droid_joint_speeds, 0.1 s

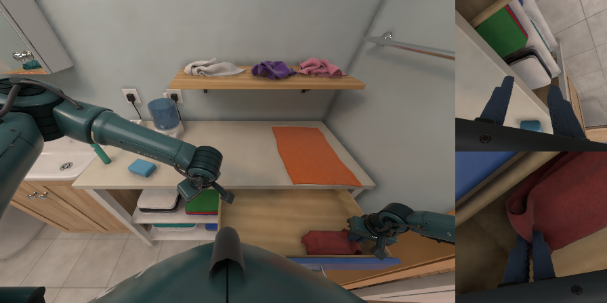R joints 71 81 -121 98 -108 39 -132, 305 -471 782, 5 -2 -100, 35 93 0, 6. L joints 99 21 -114 120 -106 87 -34, 382 102 979, 26 27 -92, -72 70 0, 42. Torso joints 474. Base. Head 0 43. Camera 112 0 1407, 73 0 -68, 0 -100 0

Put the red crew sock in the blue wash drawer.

[0.02, 0.03, 0.02, 0.04, -0.01, 0.04, 0.00, 0.72, 0.00, 0.01, 0.00, 0.01, 0.00, 0.00, 0.00, 0.62, 0.000, 0.000, 0.000, 0.00, 0.00, 0.00]
